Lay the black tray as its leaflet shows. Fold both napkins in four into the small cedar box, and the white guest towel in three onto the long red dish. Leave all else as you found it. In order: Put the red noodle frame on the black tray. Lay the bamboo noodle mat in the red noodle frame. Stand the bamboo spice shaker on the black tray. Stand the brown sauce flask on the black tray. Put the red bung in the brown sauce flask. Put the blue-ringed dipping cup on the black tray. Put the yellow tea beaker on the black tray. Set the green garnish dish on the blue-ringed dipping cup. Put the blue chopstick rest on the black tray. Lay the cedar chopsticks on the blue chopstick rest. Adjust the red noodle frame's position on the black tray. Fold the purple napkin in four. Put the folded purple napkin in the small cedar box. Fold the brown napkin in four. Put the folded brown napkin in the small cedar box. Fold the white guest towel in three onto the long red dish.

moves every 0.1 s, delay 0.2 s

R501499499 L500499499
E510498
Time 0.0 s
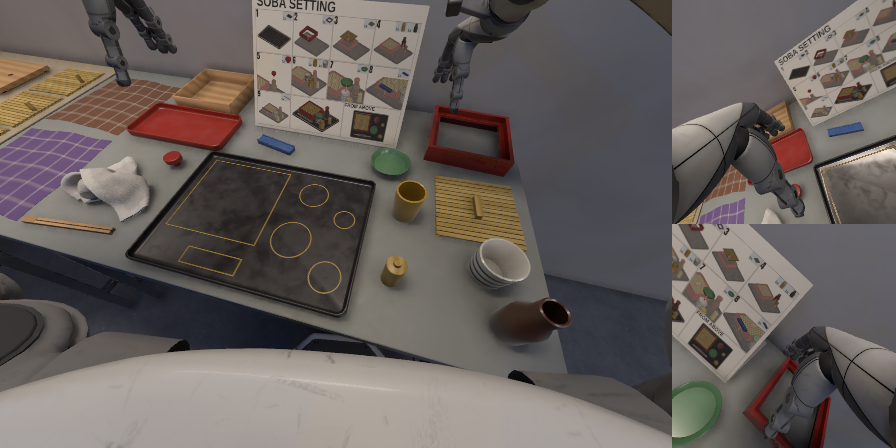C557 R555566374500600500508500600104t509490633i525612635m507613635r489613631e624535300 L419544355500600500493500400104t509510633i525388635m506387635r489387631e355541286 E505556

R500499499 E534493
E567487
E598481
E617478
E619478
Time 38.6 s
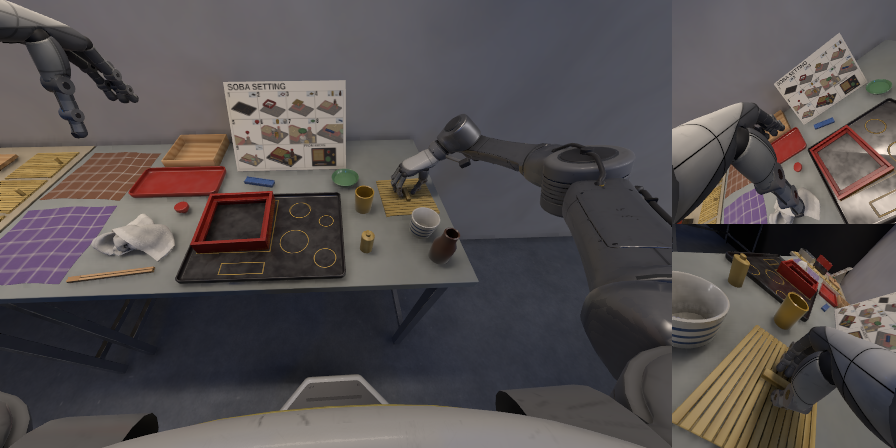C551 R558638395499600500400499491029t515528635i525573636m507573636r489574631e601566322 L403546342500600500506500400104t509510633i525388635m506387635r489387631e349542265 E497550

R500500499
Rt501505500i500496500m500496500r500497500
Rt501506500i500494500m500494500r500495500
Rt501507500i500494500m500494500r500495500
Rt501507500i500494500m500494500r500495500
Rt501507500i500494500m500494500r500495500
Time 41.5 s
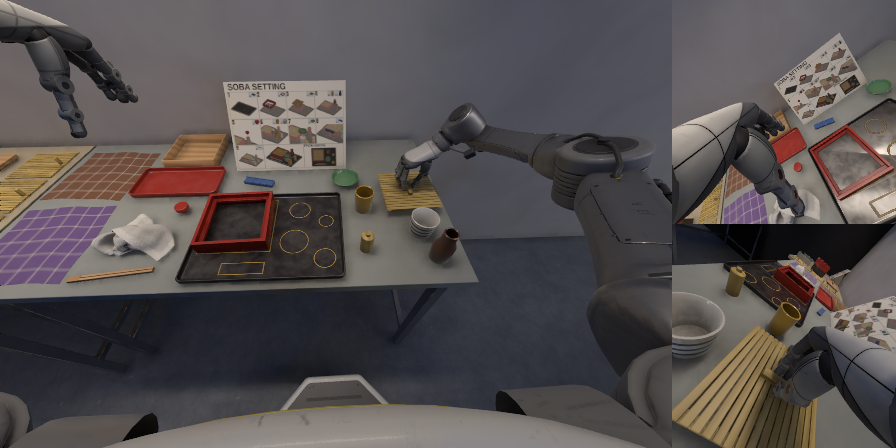C551 R558631395499600500400498491009t516538634i525563636m506563635r488563631e603561321 L403545342500600500506500400104t509510633i525388635m506387635r489387631e349542265 E497550

Rt501523492
Rt501523492
R499499498t501523492
Rt501523491
Rt501523491
Rt501522491
Rt501522491m500493497
R500497499t501522492
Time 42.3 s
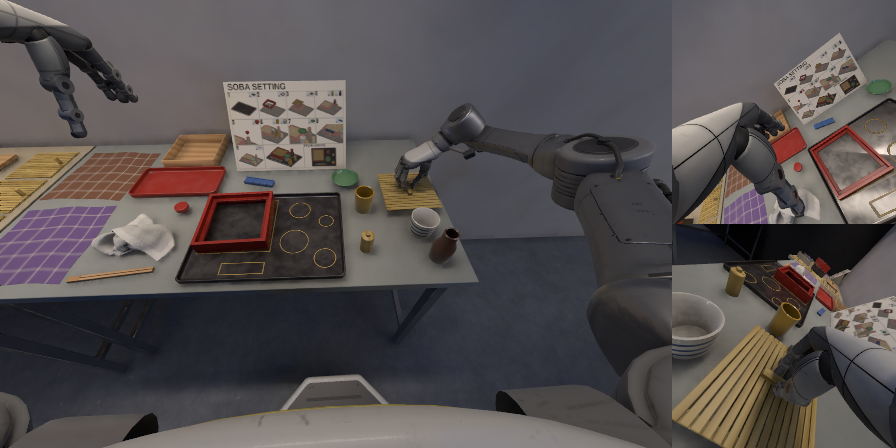C551 R558631395499600500400498491008t516538635i525563636m506563635r488563631e603561321 L403545342500600500506500400104t509510633i525388635m506387635r489387631e349542265 E497550

R500491498t501522492r500497499
R499484498t501522492
R499476498t501522492
R497470498499500500500t501522492
R491467497t501522492
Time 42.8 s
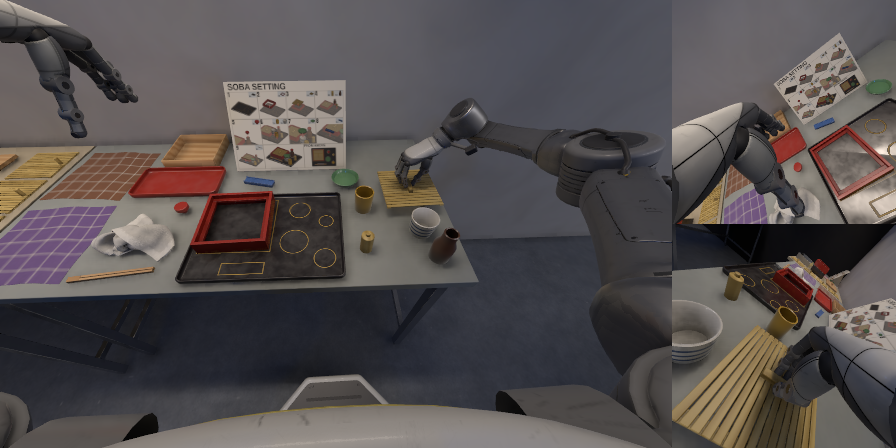C551 R557627395499600500400499491009t516538634i525563636m507563635r488562631e604559321 L403545342500600500506500400104t509510633i525388635m506387635r489387631e349542265 E497550

R484468495t501522492
R474477492t501522492
R465488490t501522492r501496499
R462496489t501522492
R461498489500500500500t501522492
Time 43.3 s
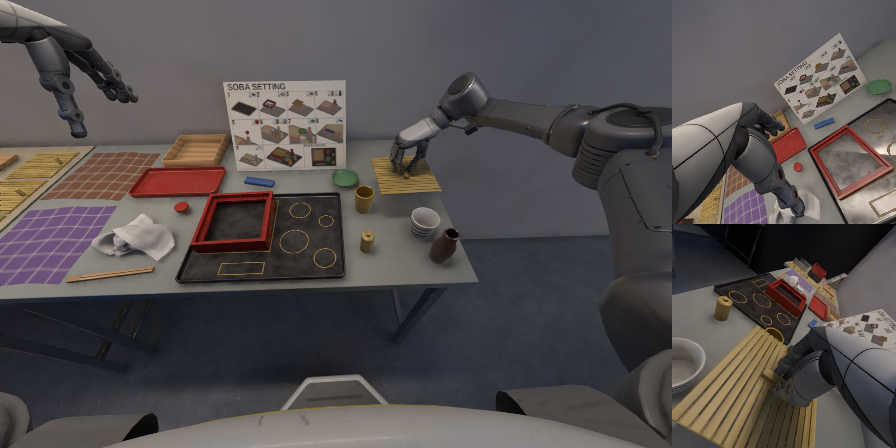C551 R548612393499600499400499491009t516538634i525563636m507563635r488562631e605550321 L403545342500600500506500400104t509510633i525388635m506387635r489387631e349542265 E497550

R462499489t501522492
R462498489t501522492
R462498489t501522492
R462498489t501522492
R462499489t501522492
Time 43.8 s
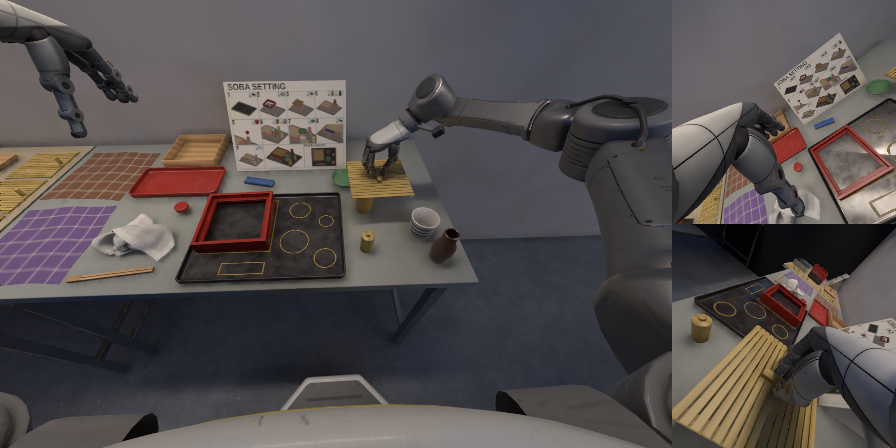C551 R527612388499600499400499491009t516538634i525563636m507563635r489562631e600548324 L403545342500600500506500400104t509510633i525388635m506387635r489387631e349542265 E497550

R463499490t501522492
R462499489t501522492
R463498489t501522492r500496498
R463498489t501522492
R462498489500499500500t501522492
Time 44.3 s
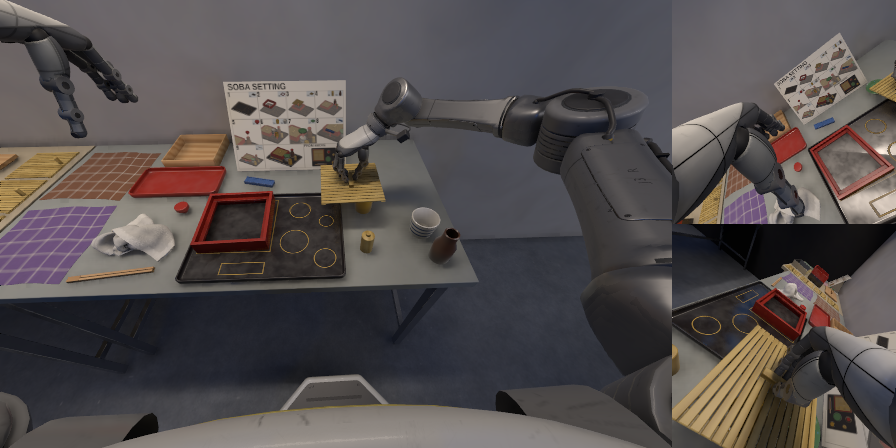C551 R506612382499600499400499491009t516538634i525563636m507563635r489562631e591547328 L403545342500600500506500400104t509510633i525388635m506387635r489387631e349542265 E497550

R462499490t501522492r500497499
R463499490t501522492
R463498489t501522492
R463498489t501522492
R463499489t501522492i498488496
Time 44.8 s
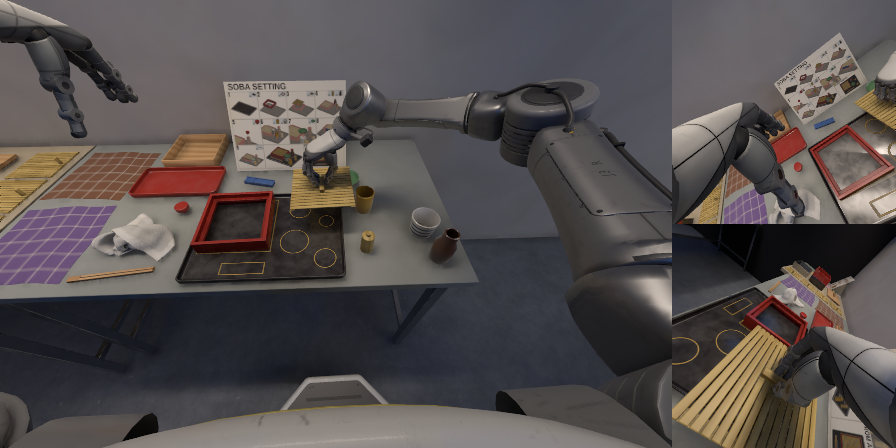C551 R485612377500600498401500490009t516538634i525563636m507563635r489562631e578546332 L403546342500600500506500400104t509510633i525388635m506387635r489387631e349542265 E497550

R463499489t501522492
R463499489t500522492
R463499489t501522492
R463499490t501522492
R463500489t500522492
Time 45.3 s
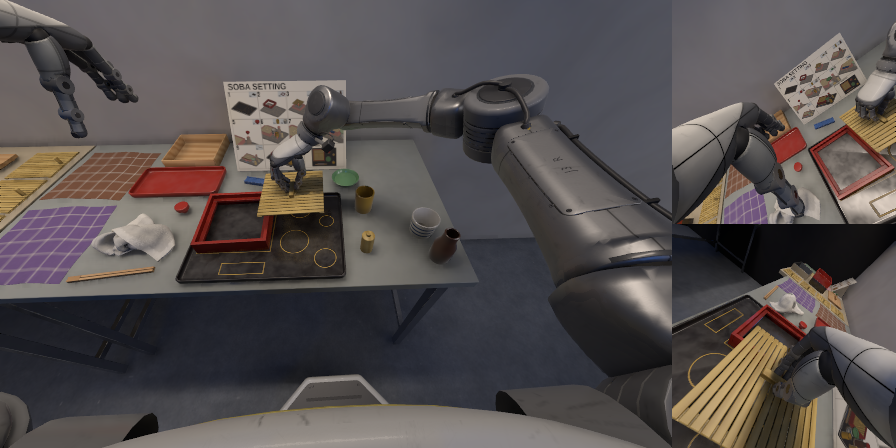C551 R463612371500600498401500490009t516538634i525563636m507563635r489562631e562546334 L403546342500600500506500400104t509510633i525388635m506387635r489387631e349542265 E497550

R463501489t500522492
R462501489t500522492
R462502489t500522492
R463503490t500522492
R464503490t500522492
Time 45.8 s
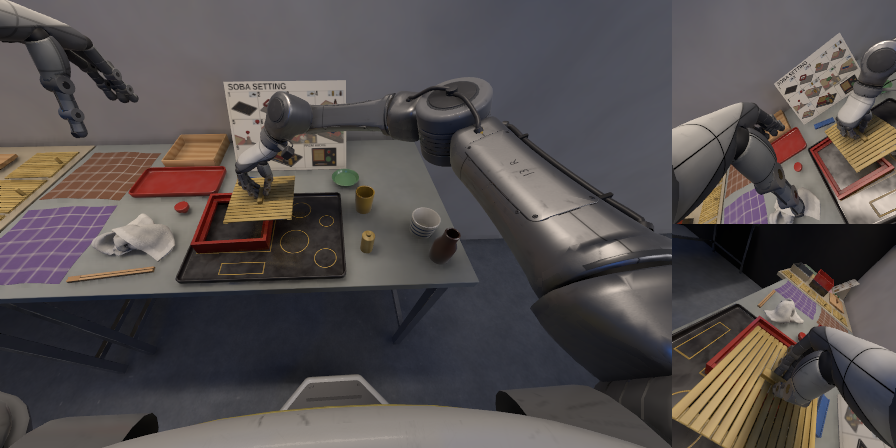C551 R442613366500600498401500490009t516538634i525563636m507563635r489562631e544547334 L403546342500600500506500400104t509510633i525388635m506387635r489387631e350542265 E497550

R465504489t500522492
R472510491t500522492
R481516494t500522492
R492518497t500522492
R499515498t500522492
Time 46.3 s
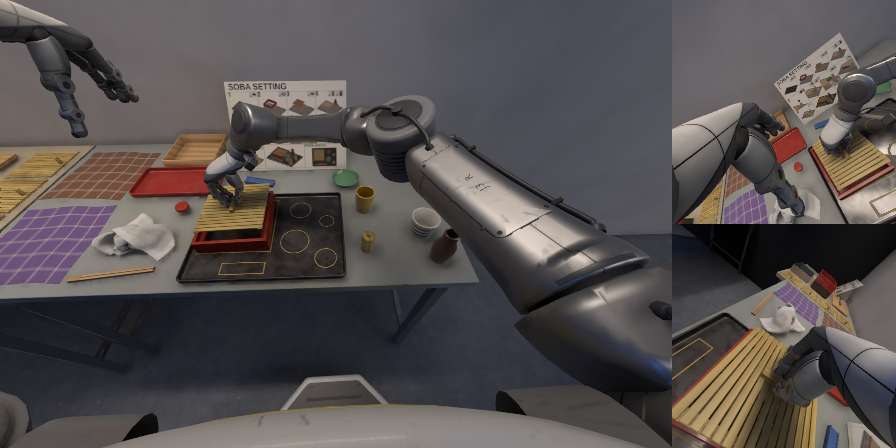C551 R424618362500600498401500490009t516538634i525563636m507563635r489562631e525552330 L403546342500600500506500400104t509510633i525388635m506387635r489387631e350542265 E497550

R502508499t500522492
R501501498t500522492
Rt500522492
Rt500522492
Rt500522492
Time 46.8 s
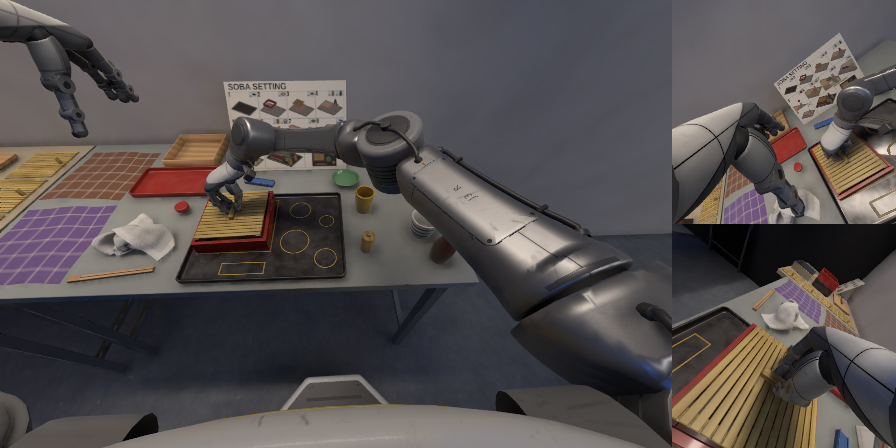C551 R422623361499600499401499490009t516538634i525563636m507563635r489562631e522557328 L403546342500600500506500400104t509510633i525388635m506387635r489387631e350542265 E497550

Rt500522492
R503498499t500522492
Rt500522492
Rt500522492
Rt500522492
Rt500522492
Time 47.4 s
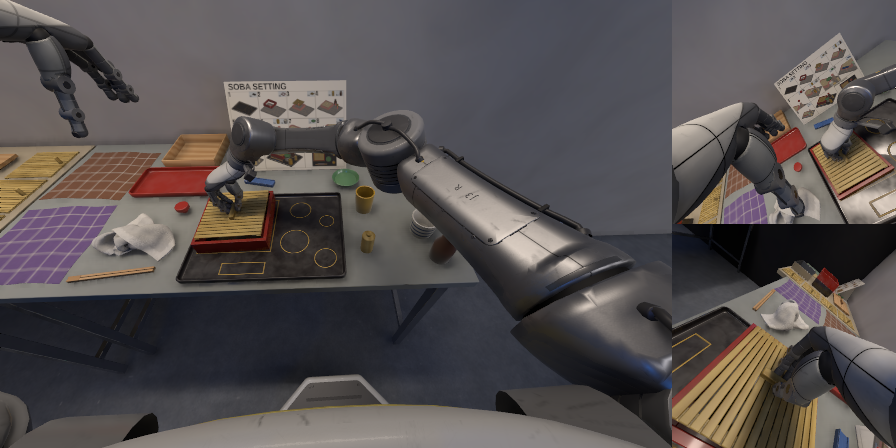C551 R423623361499600499401499490009t516538634i525563636m507563635r489562631e522556328 L403546342500600500506500400104t509510633i525388635m506387635r489387631e350542265 E497550

Rt500522492
Rt500522492
R502500499t500522492
R501501499499499500500t500521493
R501503499499499499500t500521493
R501505498499499499500t500522492
R501505499t500522492
R501505499t500522492
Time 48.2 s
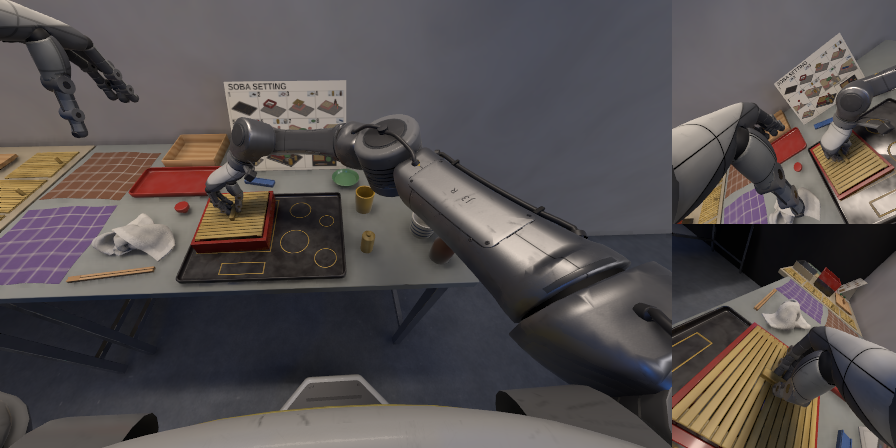C551 R423625362500600498401500489009t516537635i525562636m507563635r489562631e521558327 L403546342500600500506500400104t509510633i525388635m506387635r489387631e350542265 E497550

R502505499t500522492
R502504498t500522492
R501502498t500522492
R501501498t500522492
Rt500522492
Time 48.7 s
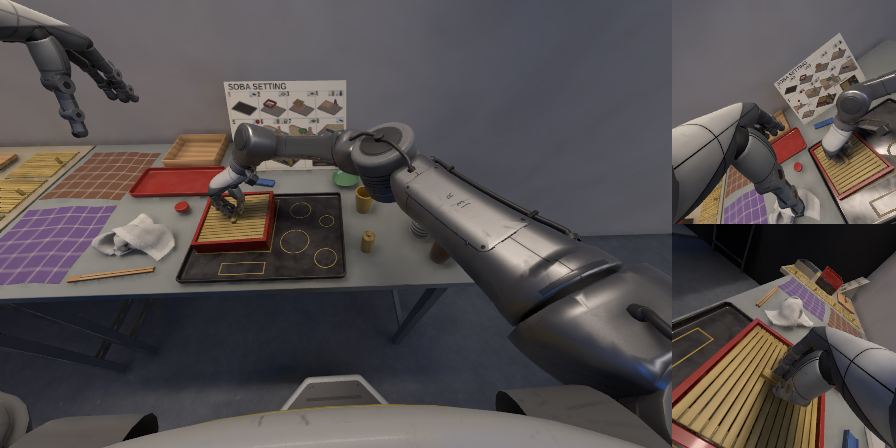C551 R423628362500600497401500489009t516538635i525562636m507563635r489562631e520561327 L403546342500600500506500400104t509510633i525388635m506387635r489387631e350542265 E497550

Rt500522492
Rt500522492
Rt500522492
Rt500522492
R502499499500501500500t500522492
R503499499t500522492
R504499499500502500500t500522492
R505499499500502500500t500522492
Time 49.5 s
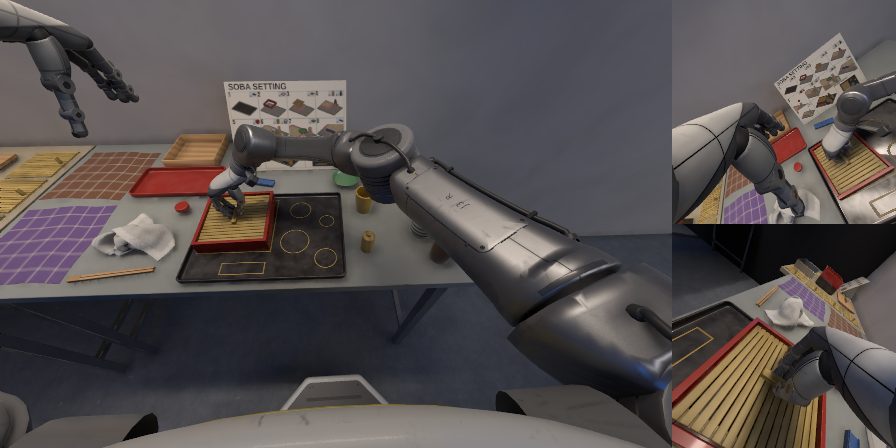C551 R423629362500600497401500489009t516537635i525562636m507562635r489562631e520561327 L403546342500600500506500400104t509510633i525388635m506387635r489387631e350542265 E497550

R505499499500502499500t500522492
R504500499500502499500t500522492
R503500499500502500500t500522492
Rt500522492
Rt500522492
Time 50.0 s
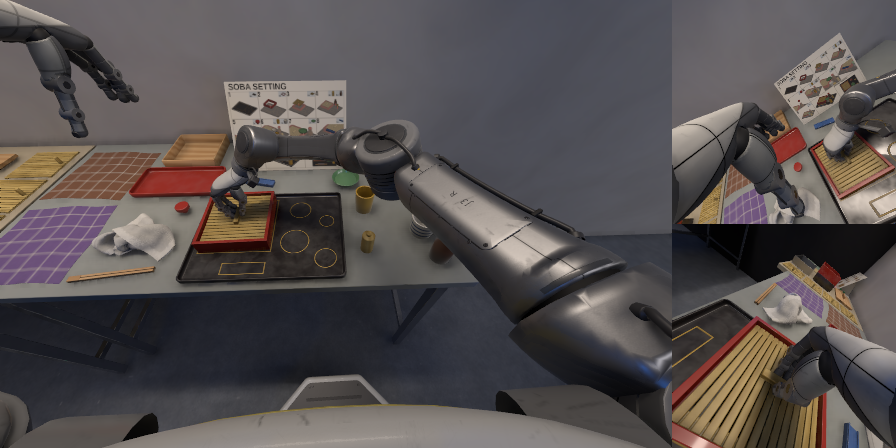C551 R424629362501600497400501492009t516537635i525562636m507563635r489562631e522560328 L403546342500600500506500400104t509510633i525388635m506387635r489387631e350542265 E497550

Rt500522492
Rt500522492
Rt500522492
Rt500522492
R502501500t500522492
R501502500t500522492
R501503500500500500500t500522493
R501499499t500522492i498489496
Rt500522492
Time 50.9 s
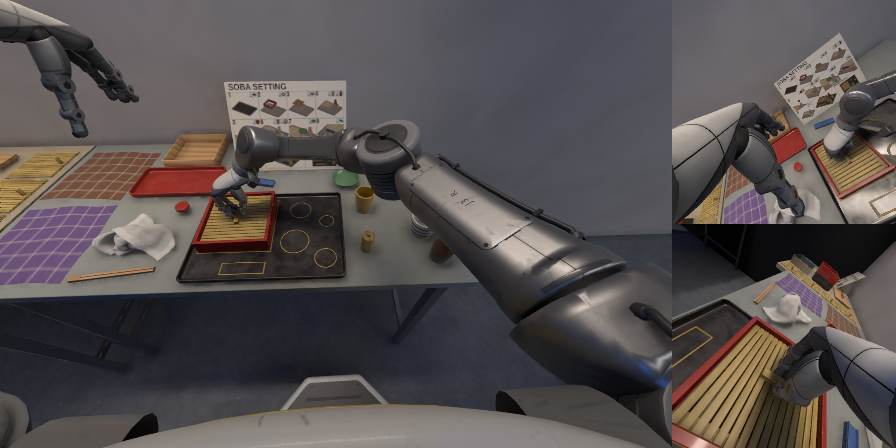C551 R424629362501600497400500493009t516537635i525562636m507562635r489562631e522560328 L403545342500600500506500400104t509510633i525388635m506387635r489387631e350542266 E497550

Rt500522492
R502499499t500522492
Rt500522492
Rt500522492
Rt500522492
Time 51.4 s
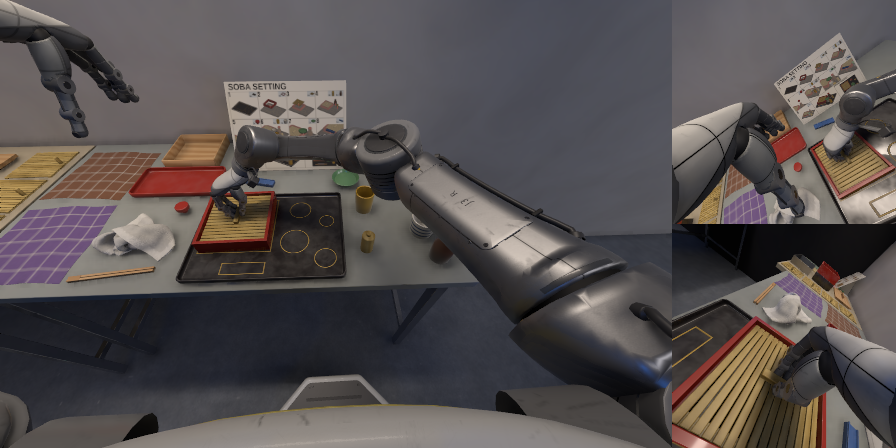C551 R424629362501600497400500493009t516537635i525562636m507562635r489562631e522560328 L403546342500600500506500400104t509510633i525388635m506387635r489387631e350542265 E497550

Rt500522492
R501500499500500500500t500522492
R501501499t500522492
R501502499t500522492
Rt500522492
Rt500522492
Rt500522492
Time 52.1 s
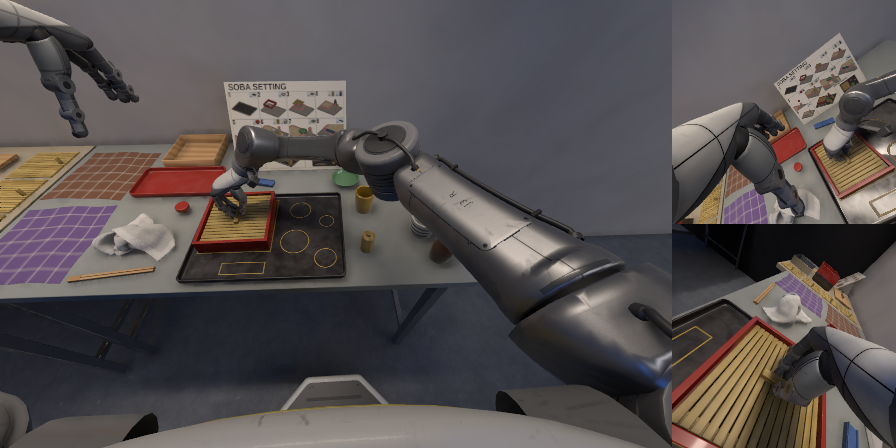C551 R424629362501600497400500493009t516537635i525562636m507562635r489562631e521560328 L403545342500600500506500400104t509510633i525388635m506387635r489387631e350542266 E497550

Rt500522492
Rt500522492
Rt500522492
Rt500522492
Rt500522492
Rt500520493i499490496
Rt500509498i499496499m500497499r500498499
R501501499t500499500i499500500m500501500r500501500
Ri500501500
R501500498i500501500m500501500r500501500
R501499498t500499500i500501500m500501500r500501500
Rt500498500i500502500m500502500r500502500
R501498498t499495500i500506500m500505500r500506500
Rt499491499i500509499m500509500r500509500
Rt498490499i500510499m500511500r500510500
